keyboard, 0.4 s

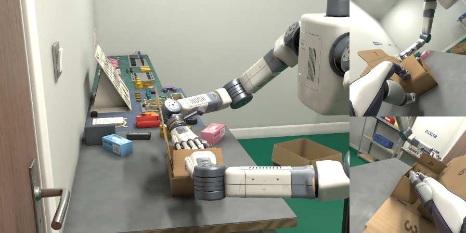R 61 576 1390, 27 90 -33, 19 -38 -90, 29, tips 52 105 74, 27 144 97, 4 153 102, -17 144 97, -40 123 85. L 69 504 1106, -4 78 62, 6 62 -78, 42, tips 16 -27 126, 22 -83 127, 6 -85 125, -10 -40 61, -21 -39 56. Base. Camera 582, -1 28 96, 100 2 0

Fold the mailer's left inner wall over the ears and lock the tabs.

R> little 1 0 -1 L> a2 f4 w27 i5 z19 thumb -2 21 0 index 1 -4 -2 middle 1 -1 1 ring 0 0 6 little -1 -1 3
